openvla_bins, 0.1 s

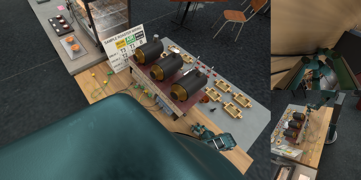R 429 282 810, -22 -18 96, -25 -94 -23, 24, tips 0 29 107, 13 8 153, -14 8 154. Base. Head 61 60. Camera 852, 0 -50 -87

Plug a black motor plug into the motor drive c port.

128 128 128 128 128 128 51 128 128 127 129 128 128 128 128 127 128 128 128 128 128
